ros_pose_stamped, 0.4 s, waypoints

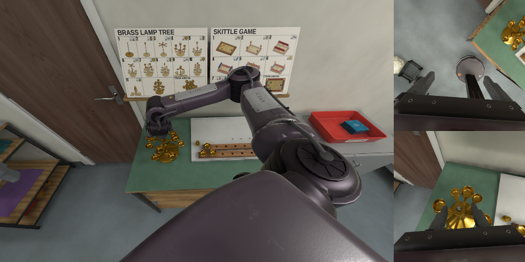R 577 -174 228, 59 -16 -79, -27 -96 0, 52. L 416 232 502, 0 0 -100, 0 -100 0, 110. Base. Head -39 50. Camera 116 -48 753, 50 -40 -77, -62 -78 0
right_pose: {position: {x: 0.5767, y: -0.1743, z: 0.2282}, orientation: {x: 0.936, y: -0.129, z: 0.323, w: 0.043}}
right_gripper: {position: 0.0519}
left_pose: {position: {x: 0.4157, y: 0.2324, z: 0.5024}, orientation: {x: -1.000, y: 0.000, z: 0.001, w: 0.001}}
left_gripper: {position: 0.1100}
base: {forward: 0.0000, left: 0.0000, turn_left: 0.000}
head: {pan: -0.674, tilt: 0.872}

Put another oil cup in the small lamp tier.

right_pose: {position: {x: 0.5319, y: -0.1998, z: 0.2529}, orientation: {x: 0.925, y: -0.143, z: 0.350, w: 0.036}}
left_pose: {position: {x: 0.4157, y: 0.2333, z: 0.5023}, orientation: {x: -1.000, y: 0.000, z: 0.001, w: 0.001}}
